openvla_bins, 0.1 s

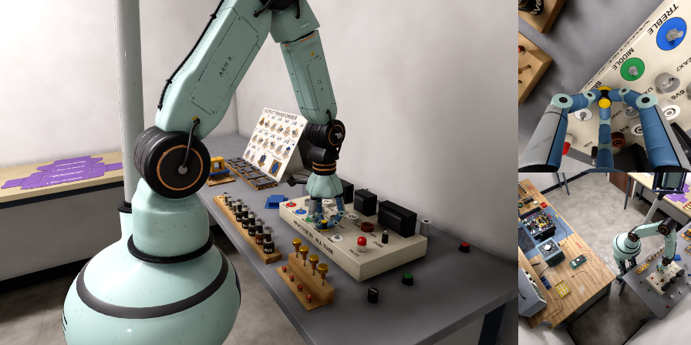R 176 138 848, 6 94 34, 79 -25 56, 13, tips 0 -14 146, 13 7 144, -13 8 144. Base. Camera 493, -5 -94 -33

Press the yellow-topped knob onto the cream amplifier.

128 124 127 128 128 128 36 128 128 128 128 128 128 128 128 128 128 128 128
